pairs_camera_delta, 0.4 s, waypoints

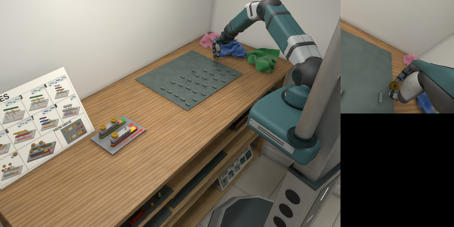R 265 -337 1768, -3 77 64, -26 -63 74, 10, tips 15 29 124, 15 65 125, 6 43 64. Base. Camera 924, 3 -77 -64

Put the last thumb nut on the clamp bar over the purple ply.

position x=-80 y=+53 z=-101 rotation rx=+0.1 ry=-7.2 rz=-6.0 grip=-10 thumb thumb_x=+1 thumb_y=+13 thumb_z=-3 index index_x=+2 index_y=-11 index_z=-3 middle middle_x=+0 middle_y=+1 middle_z=-1
